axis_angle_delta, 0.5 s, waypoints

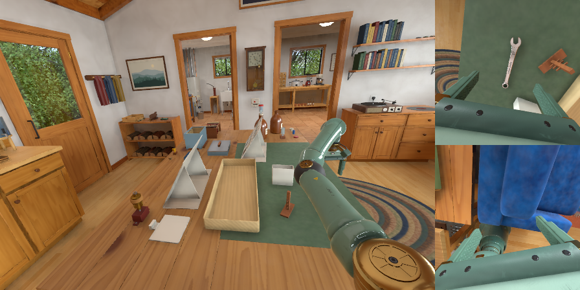R 503 -253 270, 0 0 -100, 6 -100 0, 110. L 399 716 181, 1 1 -100, -96 27 -1, 110. Base. Camera -195 93 630, 16 92 -36, 98 -19 -8

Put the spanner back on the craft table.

right position: 0.0 0.0 0.0; gripper: 11.0
left position: 0.1 -0.3 0.6; rotation: -0.86 0.44 -0.24 0.4
base: 0.0 0.0 0.0
